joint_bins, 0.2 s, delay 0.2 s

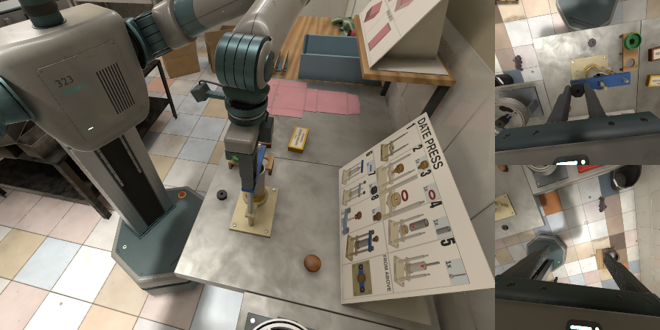R joints -13 132 30 105 -47 90 -149, 468 -393 1242, 0 0 -100, 0 -100 0, 128. L joints 115 22 -106 103 -68 80 99, 561 58 1052, 0 0 -100, -41 91 0, 31. Torso joints 679. Base. Camera 774 -206 1473, -42 51 -75, 80 61 -3

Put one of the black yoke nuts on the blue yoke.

128 128 128 128 128 128 128 255 128 128 128 128 128 128 128 45 128 128 128 128
